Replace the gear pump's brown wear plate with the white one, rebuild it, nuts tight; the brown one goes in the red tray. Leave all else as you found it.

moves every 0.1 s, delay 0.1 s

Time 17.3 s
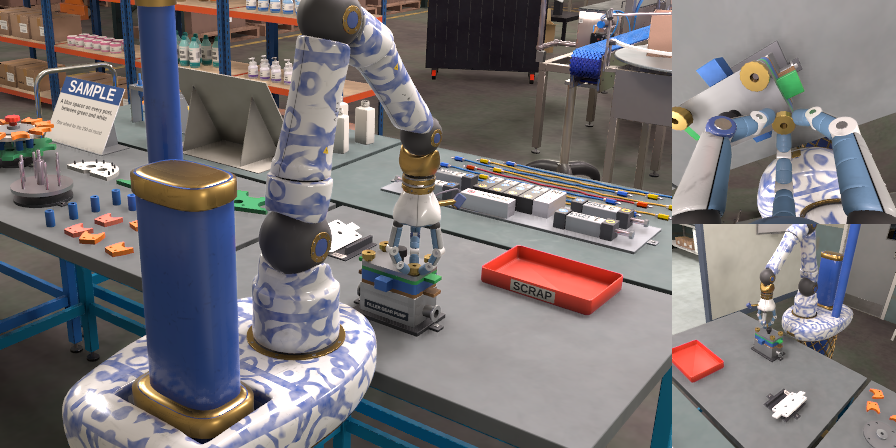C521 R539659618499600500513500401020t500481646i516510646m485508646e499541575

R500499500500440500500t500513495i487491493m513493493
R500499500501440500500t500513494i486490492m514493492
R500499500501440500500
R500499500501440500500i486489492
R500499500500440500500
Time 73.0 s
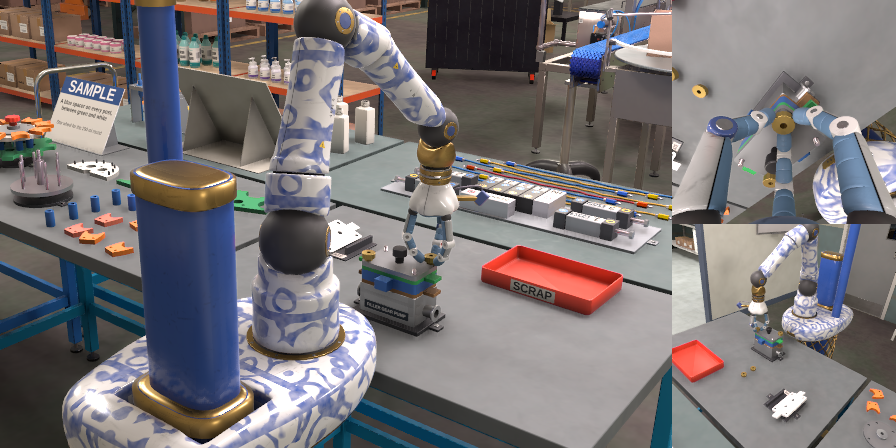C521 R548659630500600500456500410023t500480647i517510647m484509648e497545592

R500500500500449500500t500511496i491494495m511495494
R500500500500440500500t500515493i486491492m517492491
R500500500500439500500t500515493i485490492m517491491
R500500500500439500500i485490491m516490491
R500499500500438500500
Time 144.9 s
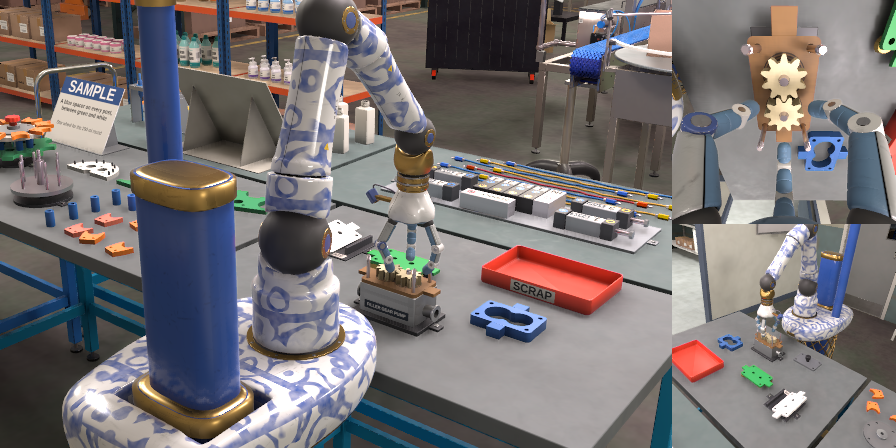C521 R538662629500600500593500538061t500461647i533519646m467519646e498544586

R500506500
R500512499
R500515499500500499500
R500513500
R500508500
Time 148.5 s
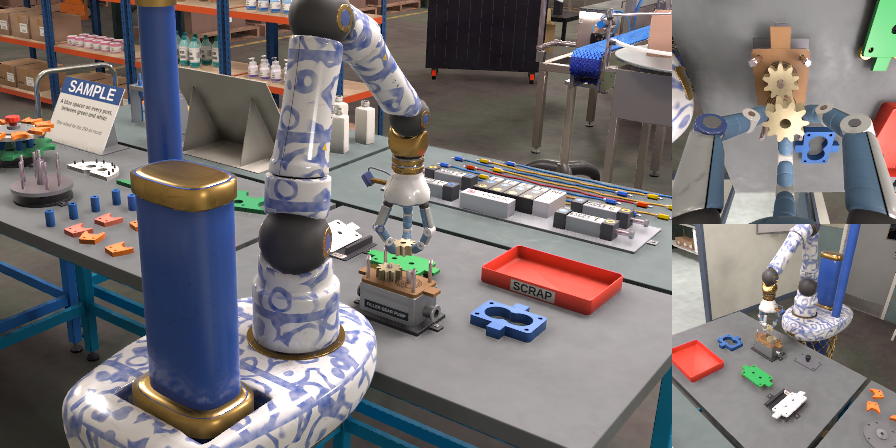C521 R534653634501600500593499538035t500473646i525515646m483512644e495542582

R468497545501500501500
R467502545
R470508541
R475513535
R483513524
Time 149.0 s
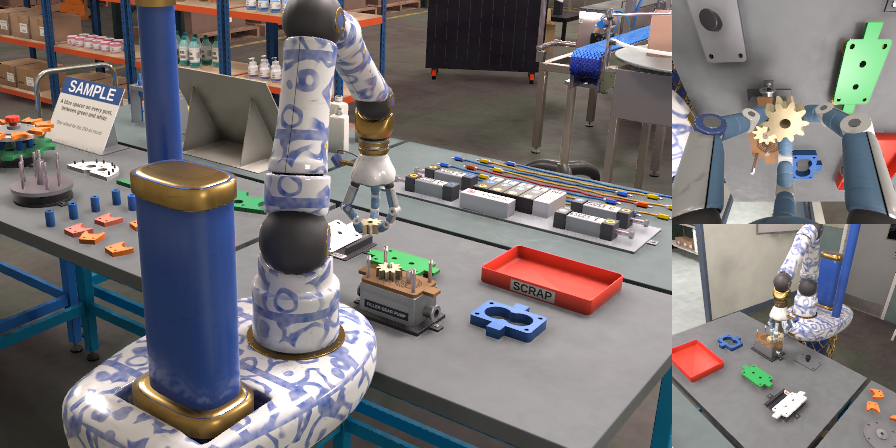C521 R518653657500600500593500538035t500473646i525515646m483512644e492547596

R489512515
R491514512i487488494m507496497
R491521513
R489533515
R489543515
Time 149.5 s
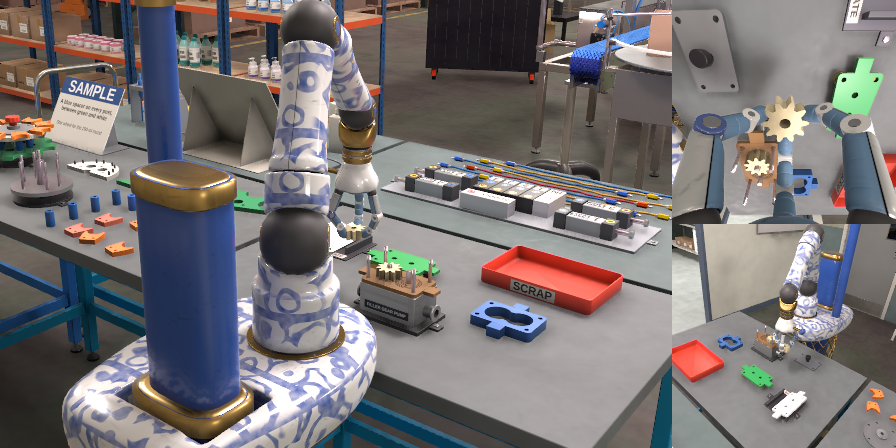C521 R512662665500600500593500538035t500473646i525515646m483512644e491552606

R492548512
R496547507
R498537502
R499524500
R500511499
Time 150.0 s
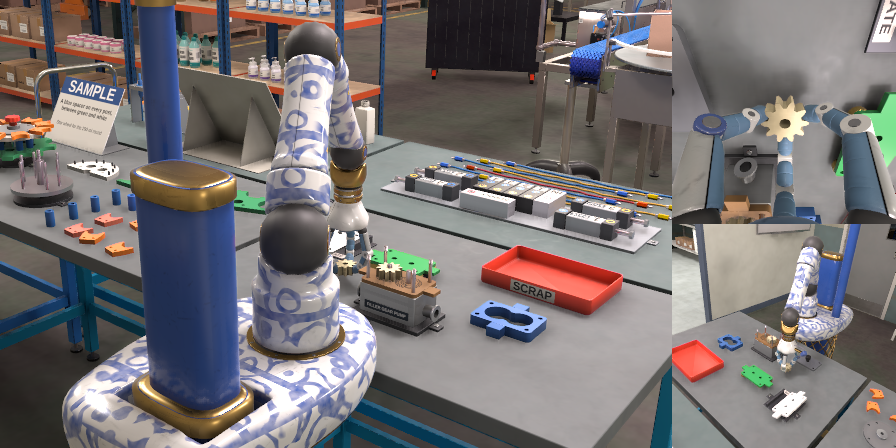C521 R509685670500600500593500538035t500473646i525515646m483512644e492562619

hold
Rt500511496i487487494m506496498
R500499500
hold
R500501500
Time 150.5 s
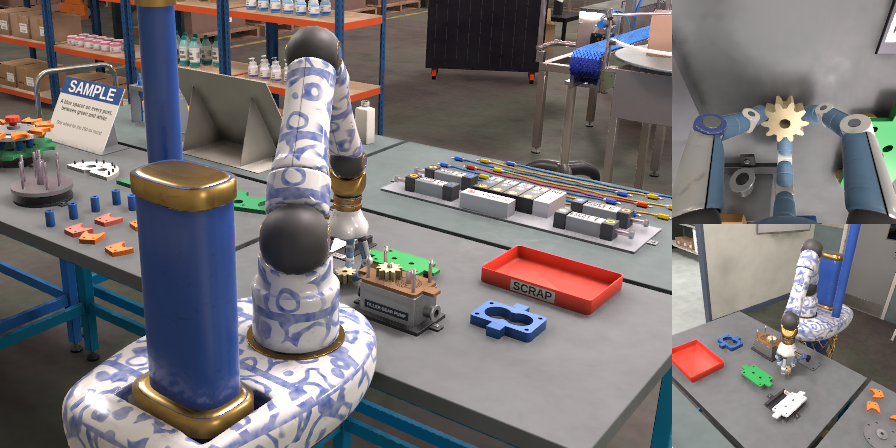C521 R509686670500600501593500538036t500473646i525515646m482511645e492563619

R500502500499500500500
R500503500
R500504500
R500504500
R500504500
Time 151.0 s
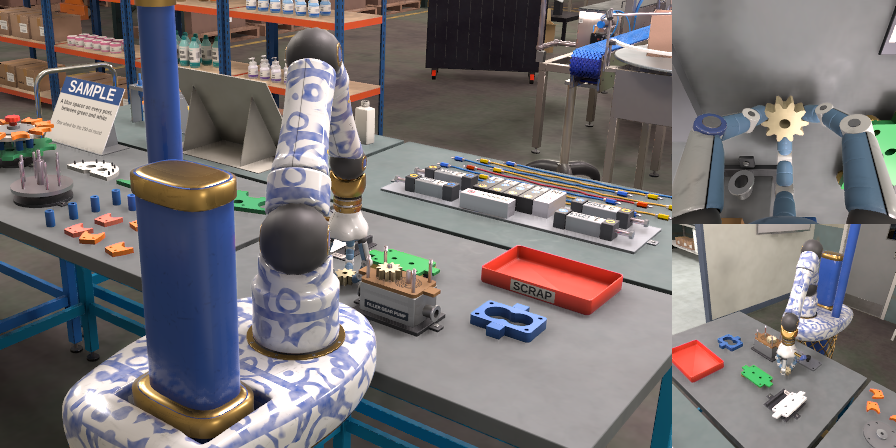C521 R509688670500600500593500538036t500473646i525515646m482511645e492564620

R500500500
R500499500
hold
hold
Rm505495497
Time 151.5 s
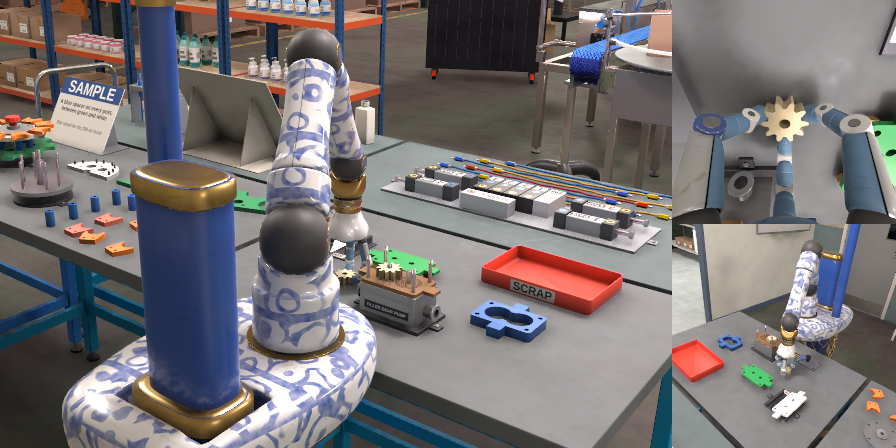C521 R509688670500600500593500538035t500473646i525515645m482511645e492564620

hold
Rt500508497i492492496m504497498
Rt500502499i498498499m501500499
Rt500499500i501500500m500501500
Rt500499500i501501500m499501500
Rt500498500i502501500m498501500
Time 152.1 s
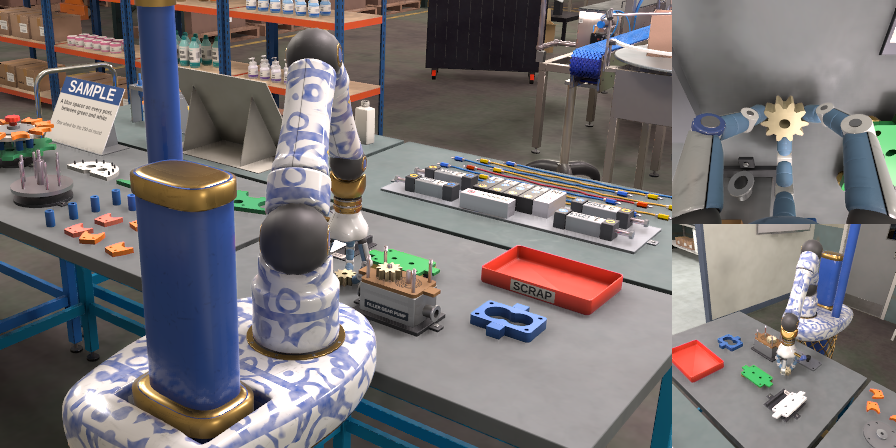C521 R509688670500600500593500538039t500471646i526516646m481512645e492564620

Rt500498500i502501500m497502500
Rt500493500i507503500m491505500
Rt500489500i510504500m488507501
Rt500492501i507503501
Rt500497501i502501501m493504502
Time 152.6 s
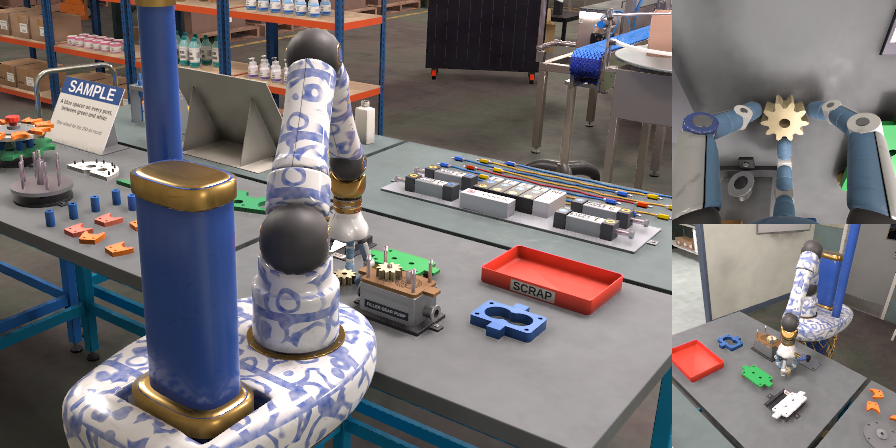C521 R509688670500600500593500538060t500461646i534520646m470518646e492564620

R500498500m496502501
R500491500t500501500
R500484500500498500500m499500500
R501479499500493500500
R501474499500485500500
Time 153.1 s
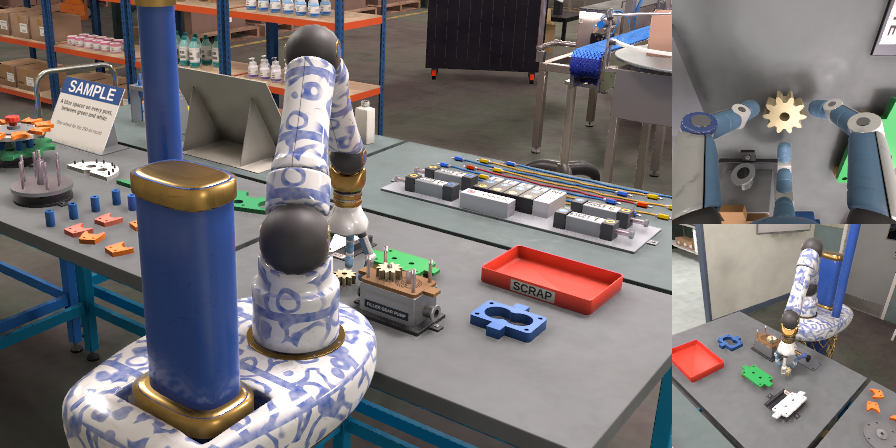C521 R509682670500600500591500542061t500461647i534519647m467520647e492561617

R502469497500474500500
R503468495500469500500
R504475494499476500500
R504481493499483500500
R505481491500484500500
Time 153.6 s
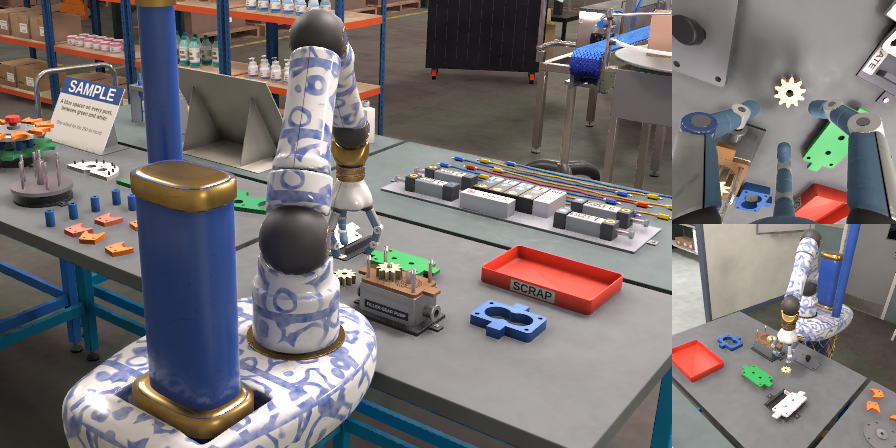C521 R510668667501600500566500575061t500461647i533519647m467519647e495554608

R509476485500482500500
R515470476500479501500
R521467467499478500500
R525470460499481500500
R525477458499484500500
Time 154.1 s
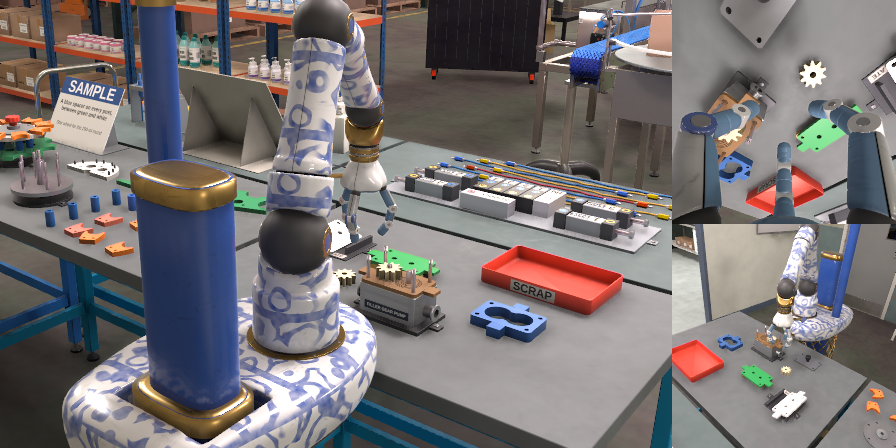C521 R519654653501600500535499594061t500461647i533520647m467519647e497545590

R523487462499488500500
R519496468499492500500
R513503478499495500500
R508509486499496500500
R507518489499496500500
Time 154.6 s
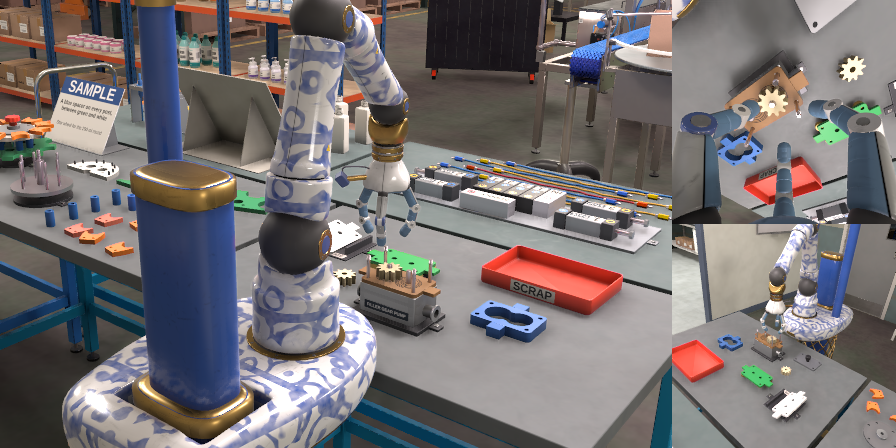C521 R527652639500600500520500598061t500461647i533520647m467519647e497542581

R507525490500495500500
R504525493500495500500
R502518497
R500509499
R500503500500499499500
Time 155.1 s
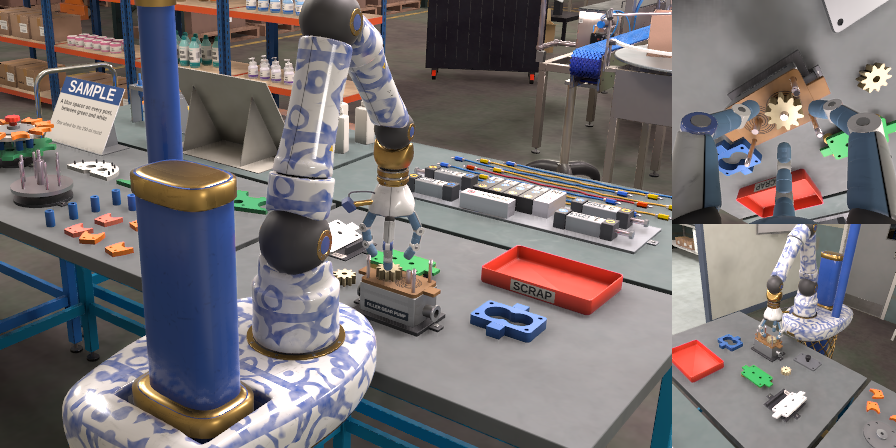C521 R529662636500600500514500599061t500461647i533520647m467519647e500544585

R500500500
R500500500500500500500
hold
R500502500500503501500
R500505501500506501500
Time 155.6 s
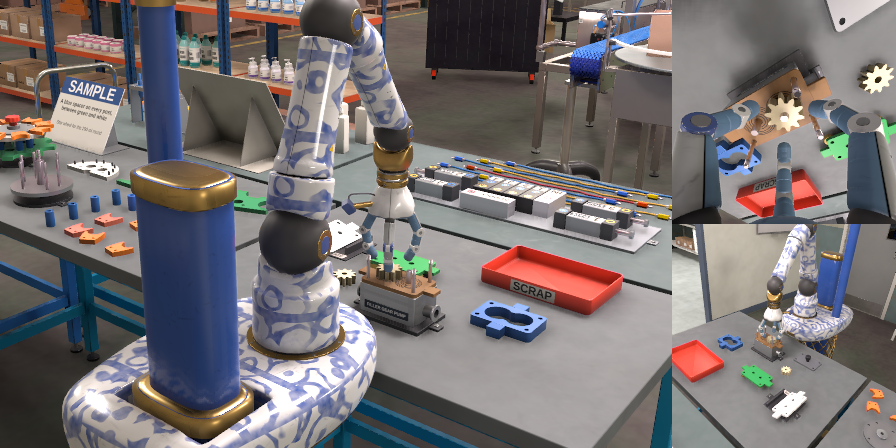C521 R529663636500600500515500599061t500461647i533520647m467519647e500544586

R500510501500506500500
R500512500500504500500
R500511500
R500508499
R500504500
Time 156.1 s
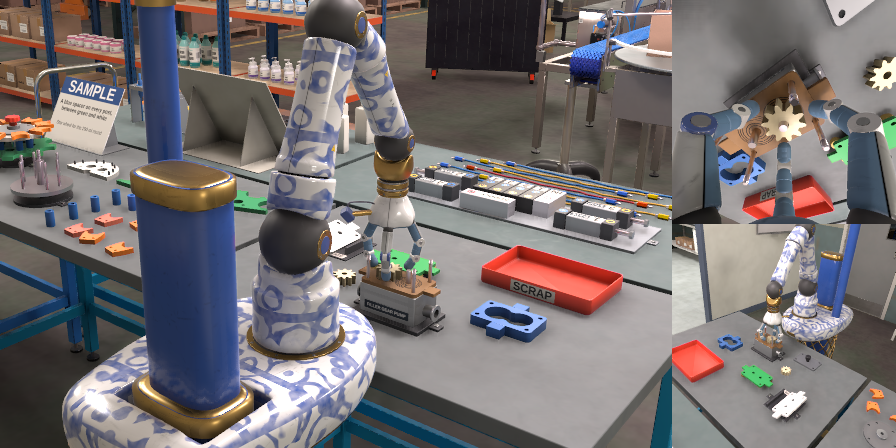C521 R529668636499600500521501598061t500461647i533520647m467519647e502545589

hold
R500500500
Rt500504500i496498500m504498500
Rt500505500i496497500m504497500
Rt500505500i495497500m505497500
Rt500505500i496497500m505497500
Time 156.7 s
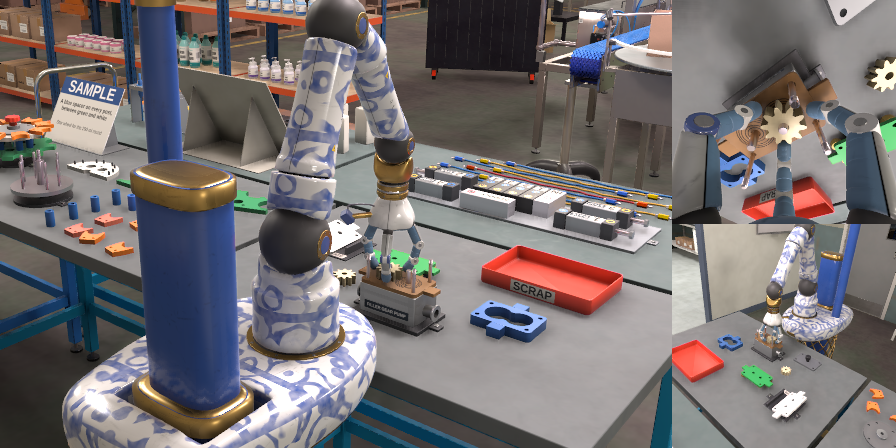C521 R529668636500600500521500598053t500466647i530517647m470517647e502545590

Rt500505500i495497500m505497500
Rt500505500i495497500m505497500
Rt500500499i499500500m505497500
Rt500499500m505497500
Rt500505498i494496498m504498498
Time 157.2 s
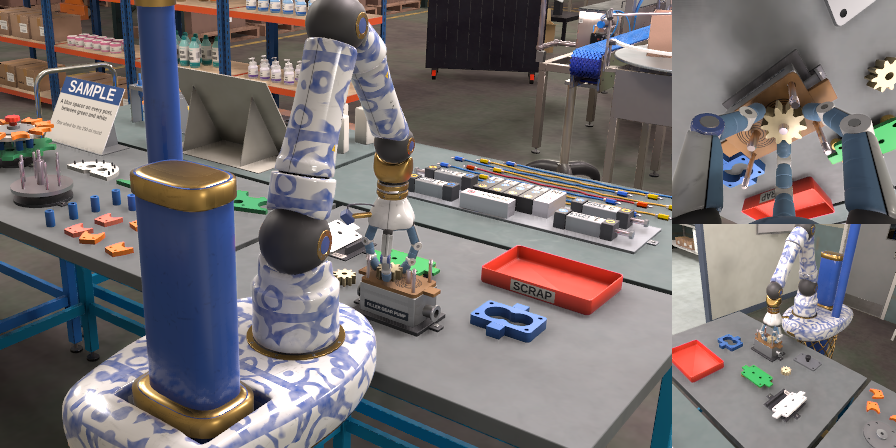C521 R529668636500600500521500598046t500467647i528516647m476514647e502545590

Rt500511497i487492495m509495496
Rt500516495i482489493m515492493
Rt500516495i482489492m515491493
Ri484488493
Ri489488494
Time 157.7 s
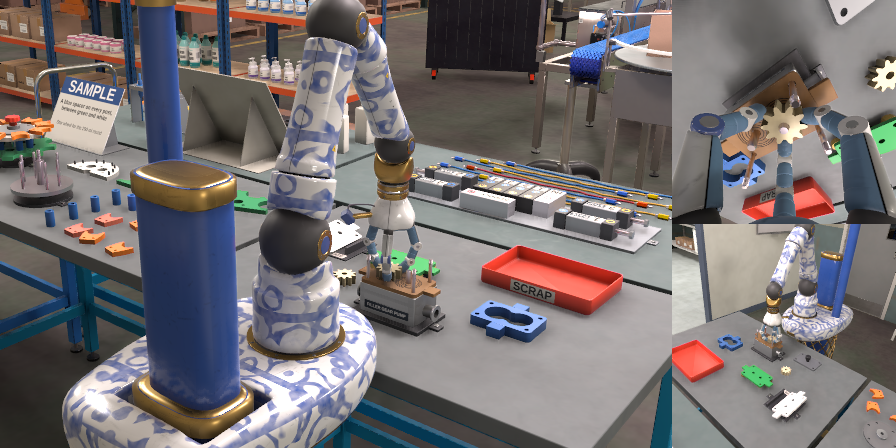C521 R529668636500600500521500598039t500469646i522516646m479513646e502545590

Ri490487494m512491494
hold
hold
R499493500t500515495i490486494m512490494
R499486500
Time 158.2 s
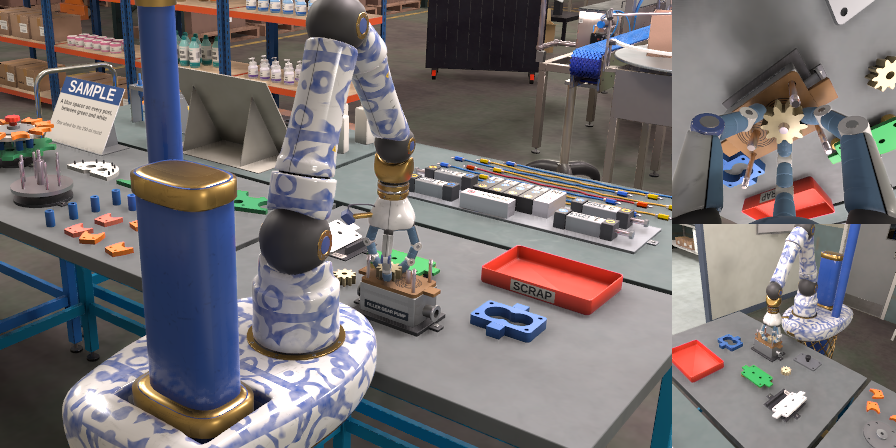C521 R529667636499600499521501598039t500469647i522515646m479513646e502545589

R499479500
R499477500i491485494m511490494
R500479499
R502482498
R507484494m509491495
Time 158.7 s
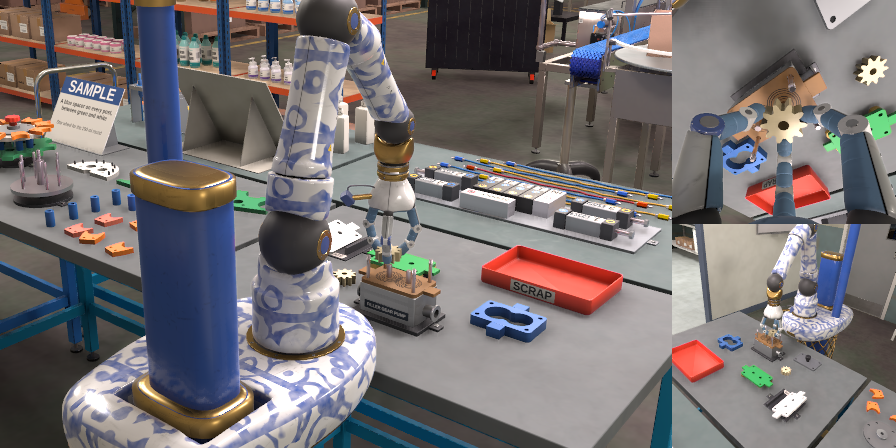C521 R529657635500600500521500598039t500468647i523514646m480512645e498542582

R513484487
R521486477m508491496
R530489468
R535494462
R536498460
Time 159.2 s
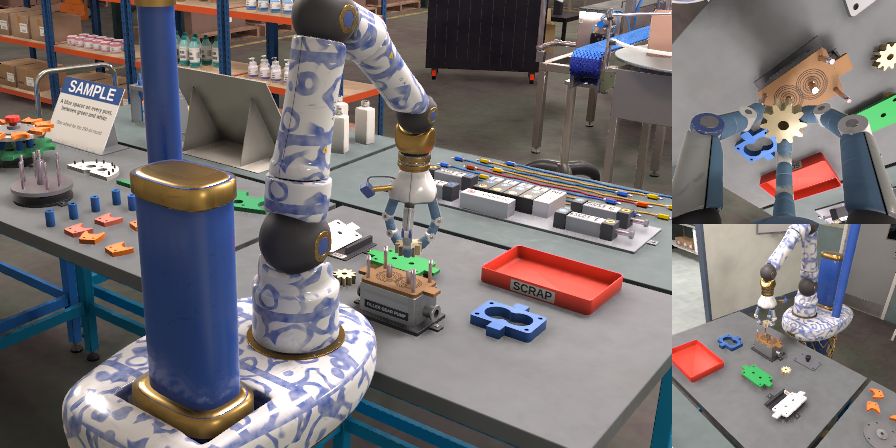C521 R541651622499600500521500598039t500468647i523514646m480512645e497541574

R536502461500500499500i491486494m507490496
R535506462
R530511466
R524514473
R516512483t500518493i491486494m506494497
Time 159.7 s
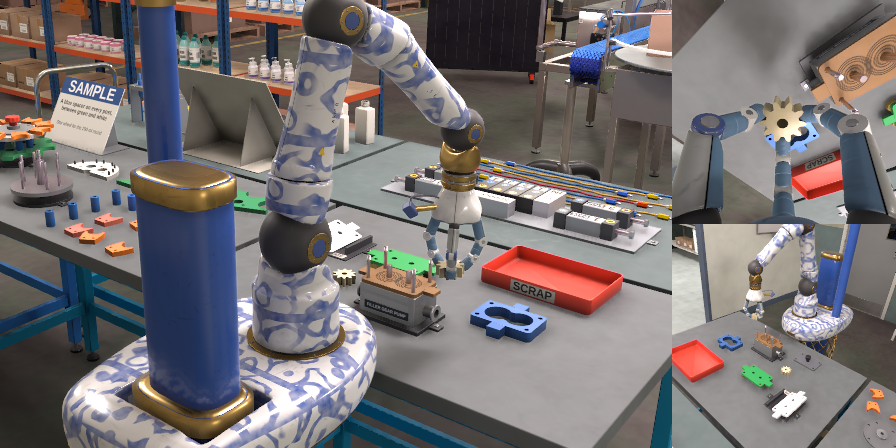C521 R557655604499600501521499598036t500470646i524512646m481508644e503541573

R510510489t500515495i490486494m504496498
R510514489
R512522486
R514534484
R513544485
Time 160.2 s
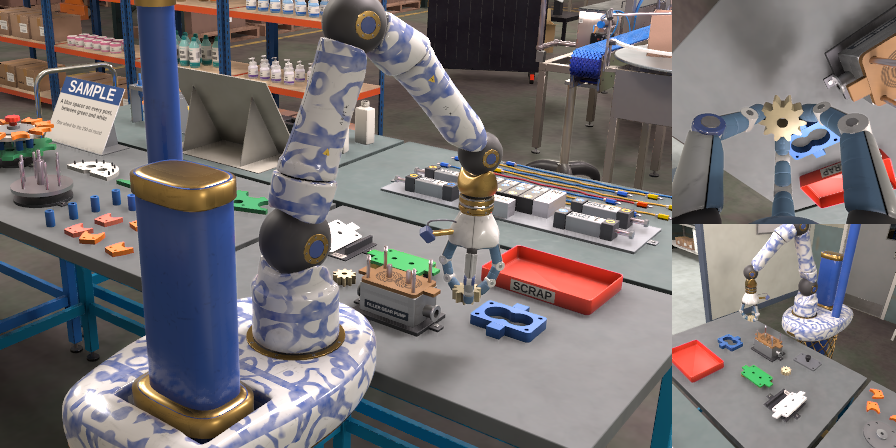C521 R563666597499600500521500598036t500470646i525512646m481508644e512544578

R510547489
R506544493
R502533497
R500521499i488486494m503497499
R499510500
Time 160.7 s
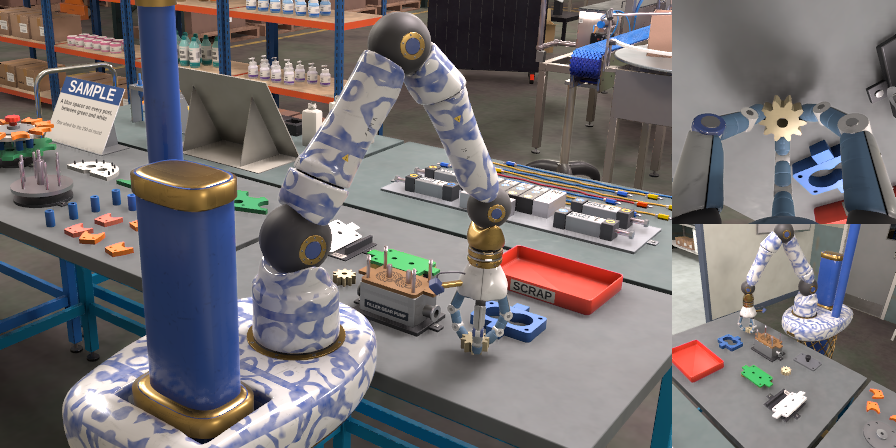C521 R566685594499600500521500598036t500470646i525512646m481508644e527553584

hold
R500500500
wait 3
R500500500
R500502500499500500500
R500503500
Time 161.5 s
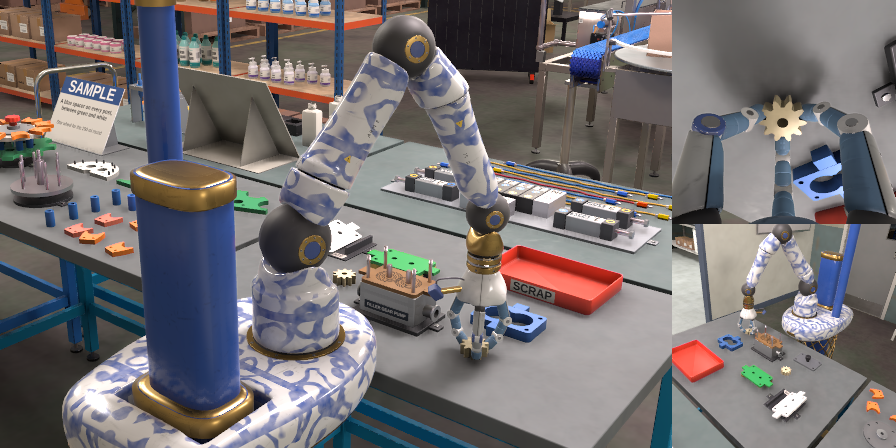C521 R566686594500600500521500598036t500470646i525512646m481509645e528553585

R500504500
R500504499
R500504500t501515494i488486493m502497499
R500504500
R500499500
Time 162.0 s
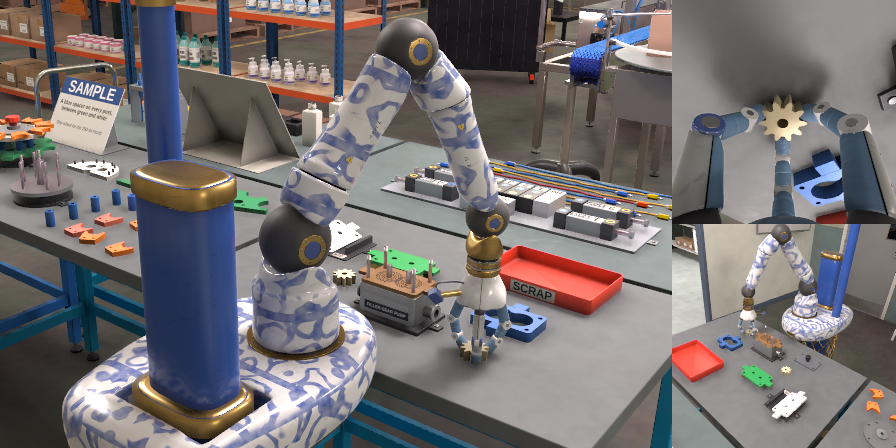C521 R566688593500600499521501598036t500471646i524513646m481509645e529555585

hold
hold
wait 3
Rt500510497i491491496m502498499
Rt500502499i498498499m501500500
Rt500499500i501500500m499500500
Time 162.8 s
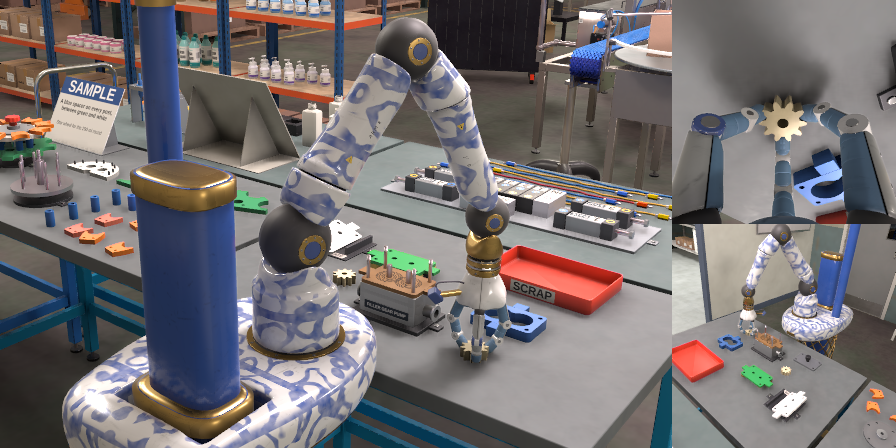C521 R566688593500600499521501598037t500470646i524514646m481509645e529554585

Rt500499500i501500500m499501500
Rt500498500i502500500m498501500
Rt500498500i502501500m497501500
Rt500493500i506503500m491506501
Rt500490500i509505500m488508501
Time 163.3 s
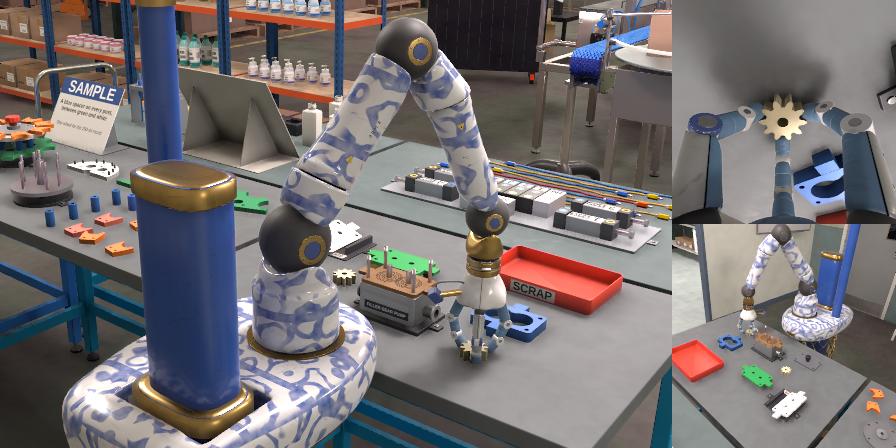C521 R566688593500600499521501598044t500466646i528515646m477511645e529554585

Rt500493500i507504500
Rt500498500i503503500m493505500
R500498500t500502500m497503500
R500492500t500502500
R499485500t500496500i504502500m495503500
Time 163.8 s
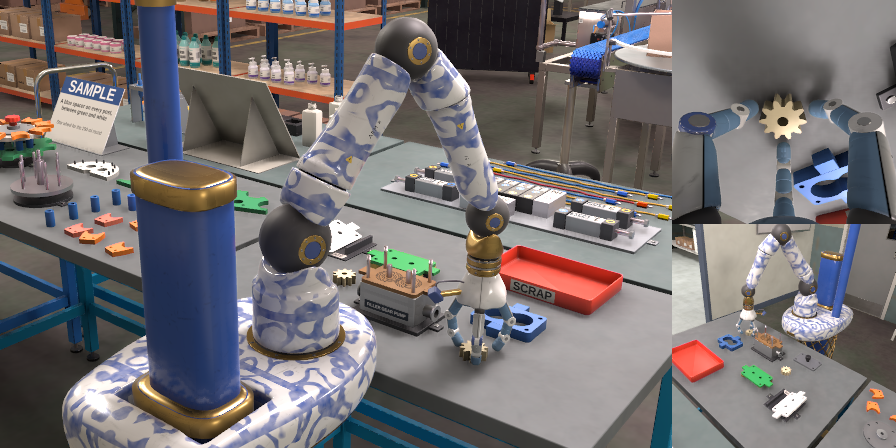C521 R567687594500600499521501598061t500461646i534520646m467519646e528554585

R499479500t500490500i509505500m491506500
R499473502t500485500i513508500m486508500
R497465505500499500500t500483500i516509500m484509500
R495462506t500487500i512507500m488507500
R493468507
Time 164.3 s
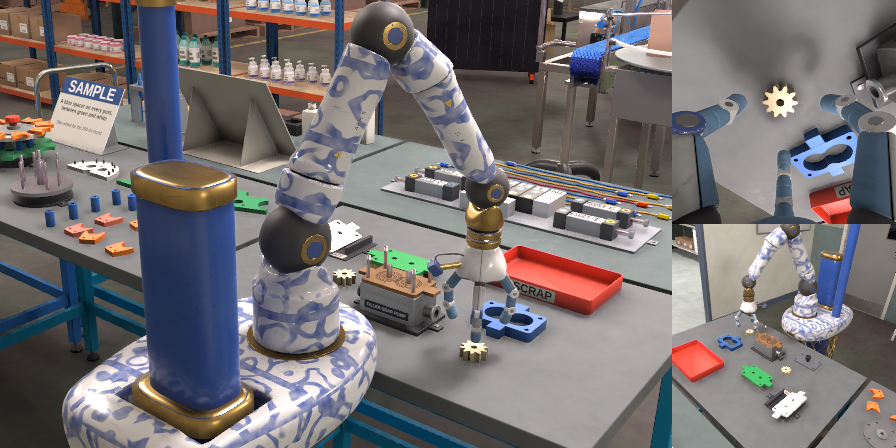C521 R565671595500600500520500598099t500442647i550529647m450529646e516546580

R493478508
R494484508
R492484509500499500500
R486479515
R479475523500499500500
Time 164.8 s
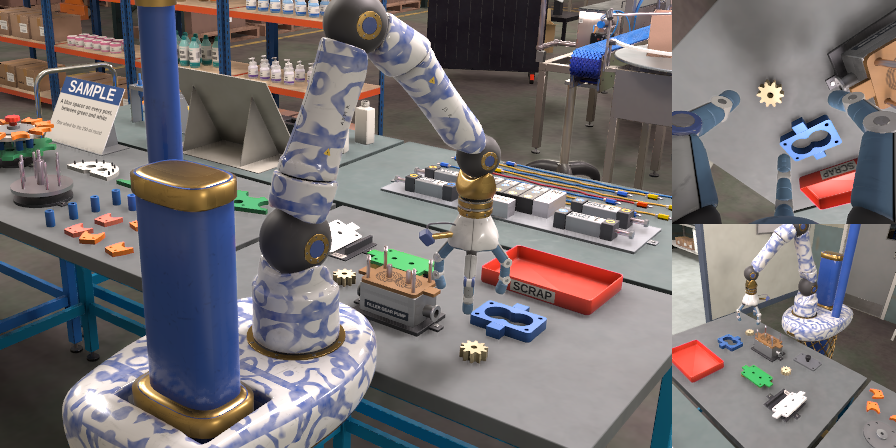C521 R560660600501600500519500598105t500439647i552530647m448530646e506542575

R473474530500499501500
R469477534
R466482536500499501500
R464487538500498501500
R464491539
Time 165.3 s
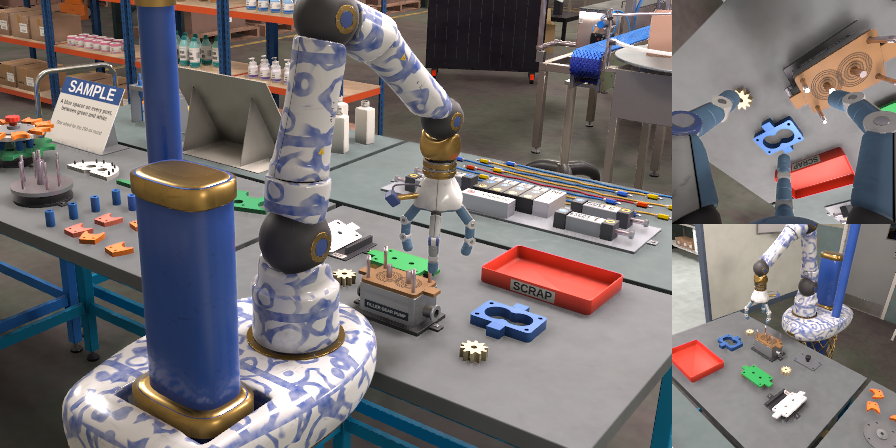C521 R544649618501600499517501598105t500439647i552530647m448530646e497540572

R464496538501499501500
R466504536501499501500
R470510532
R478512524501499500500
R486513515501499500500
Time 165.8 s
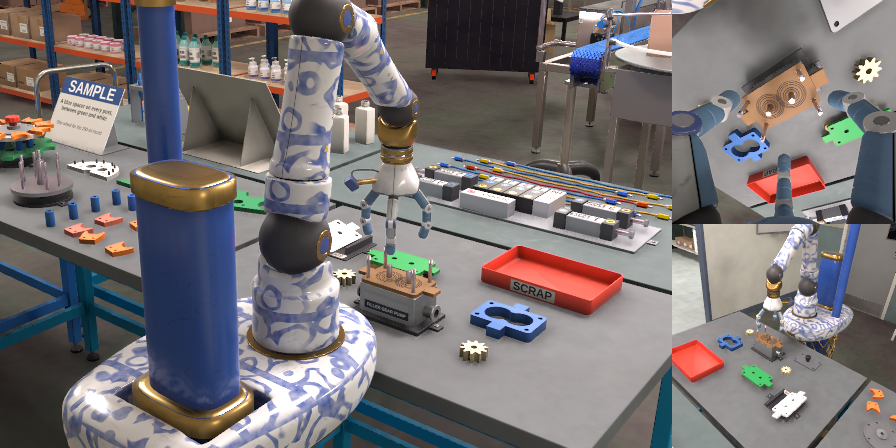C521 R528652635501600499516501599105t500439647i552530647m448530646e496541579

R491513509
R493517507500499501500
R493525507
R494530506
R496527504
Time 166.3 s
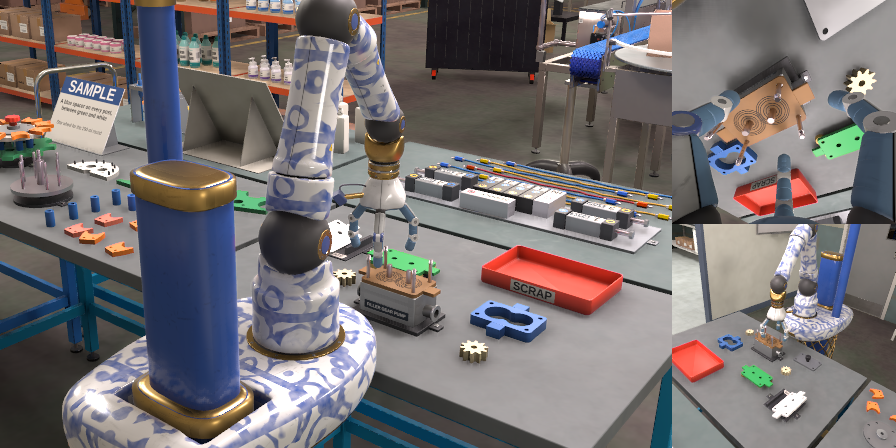C521 R524663640500600499514501599105t500439647i552530647m448530646e499544587

R498518501
R499508500
hold
R500500500
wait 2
R500504499501499500500
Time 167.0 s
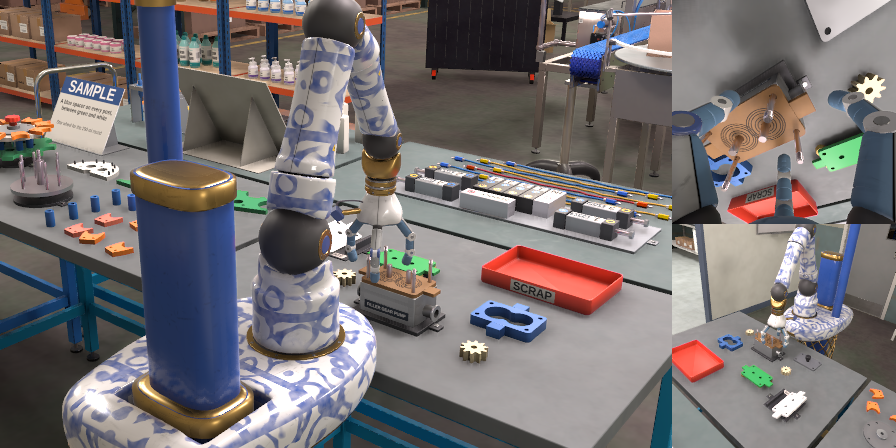C521 R524668640500600499514501599105t500439647i552530647m448530646e501546591

R501508499
R501510499
R500510500
R500506500500499499500
hold
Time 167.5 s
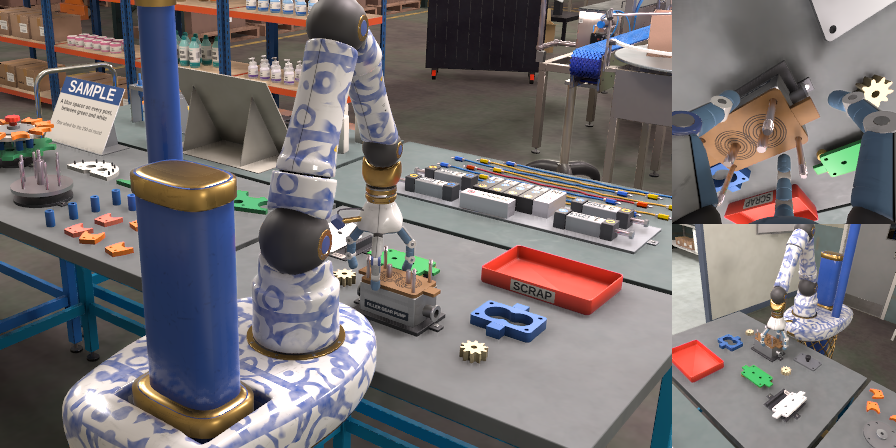C521 R524672640500600500513500599105t500439647i552530647m448530646e502547593

R500500499500500500500
Rt500505500i498498500m503498500
R500500500t500511500i493496500m508495500
Rt500513500i490494500m511494500
Ri489494500m511494500
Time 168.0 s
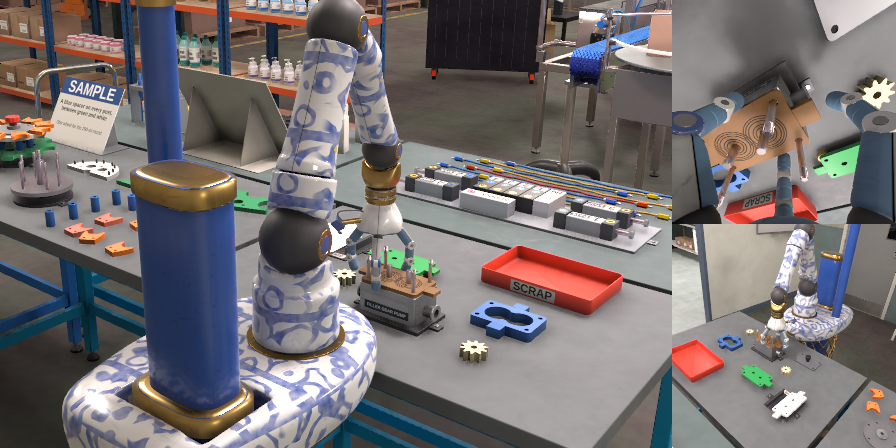C521 R524672640500600500513500599092t500447647i547527647m453527646e502547593

Rt500494500i489494500m500500501
Rt500497500i497499500m504497500
Rt500506500i491495499m512491499
Rt500516499i483490496m522487496
Rt500518498i480488495m524486495
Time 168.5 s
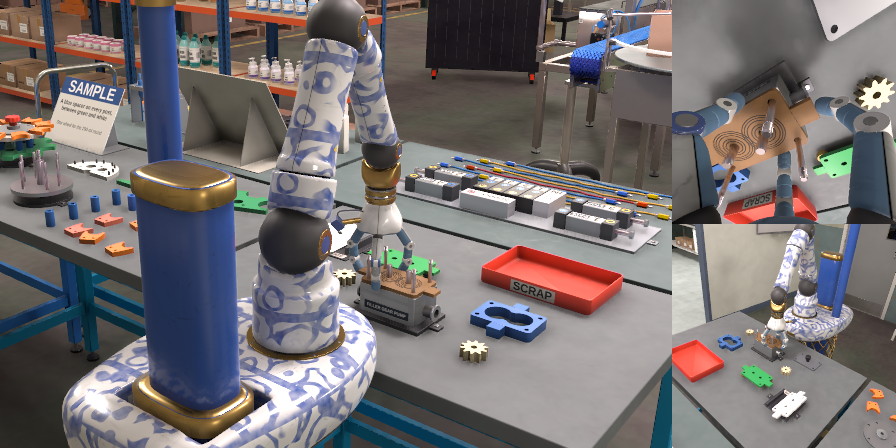C521 R524672640500600500513500599084t500446647i539522646m456526647e502547593

Ri481489495
Rm522485495
hold
Ri481490495
R500498499
R500493500
R500486500
